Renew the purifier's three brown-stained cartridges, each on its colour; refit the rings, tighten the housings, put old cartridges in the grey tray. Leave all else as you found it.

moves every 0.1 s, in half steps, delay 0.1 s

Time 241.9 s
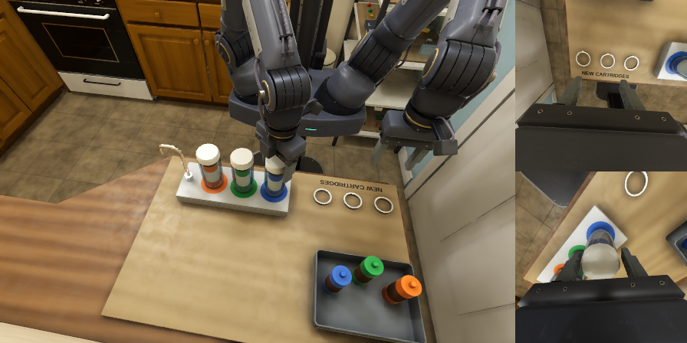C554 R512628340500600500570500429067e491525402 L573613333500600500401500516064e602522398

R499498501500388500500
R500498503500392500500
R500500503500390500500
R499500501500390500500
R499498501501390501500
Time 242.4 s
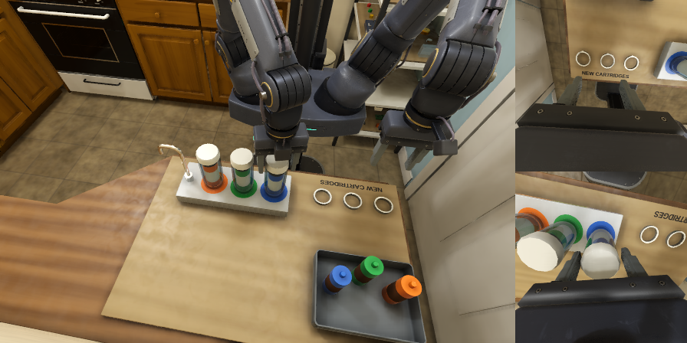C554 R512628340500600500598500520067e482527400 L573613333500600500401500516064e602522398

R500498503500388500500
R500500503500388500500
R500500503500390500500
R500498503500392500500
R499498501500388500500
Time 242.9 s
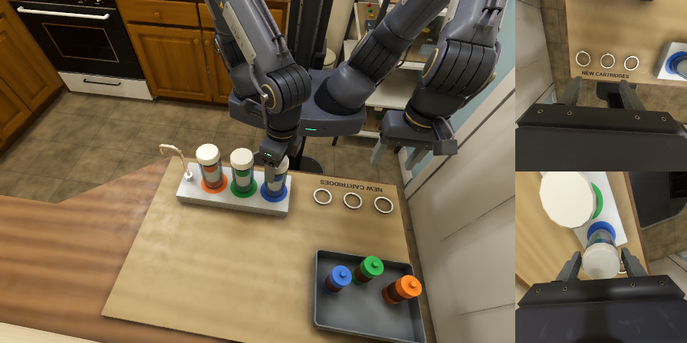C554 R512628340500600500538500593067e474529397 L573613333500600500401500516064e602522398

R499498501500390500500
R500500503500390500500
R500500503500388500500
R500500503500390500500
R499498501500388500500
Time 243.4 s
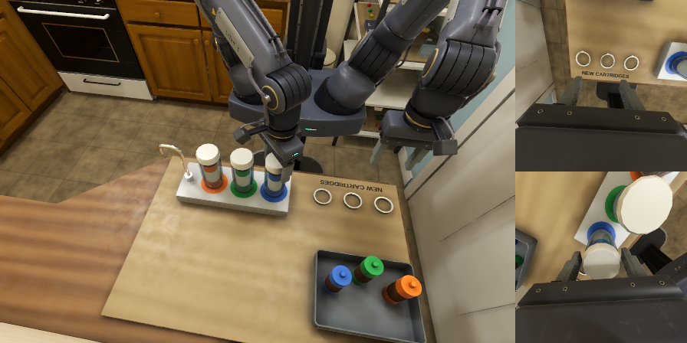C554 R512628340500600500444500583067e467532394 L573613333500600500401500516064e602522398

R499498501500390500500
R500498503500392500500
R500500503500392500500
R500500503500390500500
R499500501500414500500
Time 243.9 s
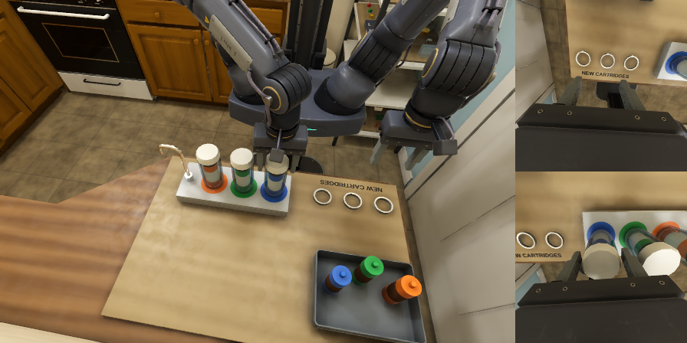C554 R511628341500600500400500498067e461537391 L573613333500600500401500516064e602522398

R500498503500454500500
hold
hold
R499500501500500500460
R499500501500500500460
R499498501500500500460
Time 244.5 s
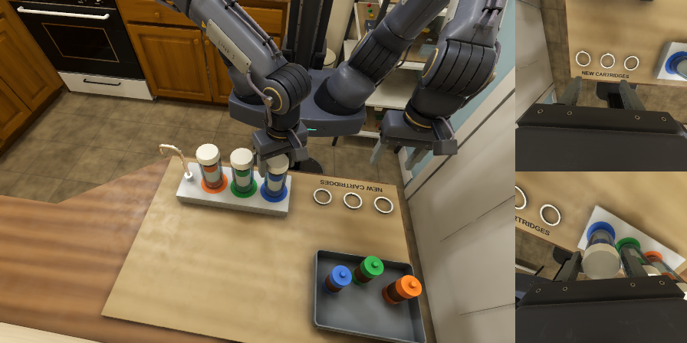C554 R511628340500600500409500459067e459539389 L573613333500600500401500516064e602522398

R501498501
R501498501500500500460
R499498501499502499490
R499500501500524500490
R499500501500566500490
